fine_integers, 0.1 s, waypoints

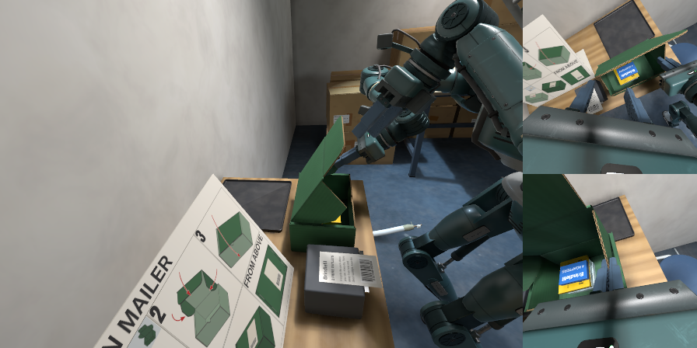R 490 3 940, 80 -7 -60, -12 -99 -4, 2. L 459 180 1112, 57 -10 -82, -61 -73 -33, 54. Base. Camera 571 696 1334, 18 -84 -52, -98 -14 -11
49018,305,94045,27838,-1945,14051,181,45910,18049,111181,-26594,11023,-8930,5405,0,0,0

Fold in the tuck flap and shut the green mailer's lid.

49035,314,93891,28036,-1949,13790,13,47809,15880,113277,-24880,13911,-7904,5856,6,12,0
